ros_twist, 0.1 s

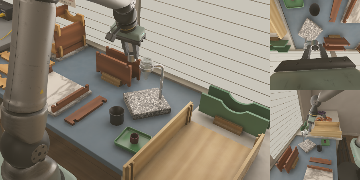R 549 60 1028, 29 4 -96, -13 99 0, 29. Camera -256 -542 1583, 66 48 -58, 60 -80 4

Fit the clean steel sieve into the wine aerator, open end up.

twist: {linear: {x: 0.172, y: -0.073, z: 0.015}, angular: {x: 0.00, y: 0.04, z: -0.19}}
gripper: {position: 0.000}
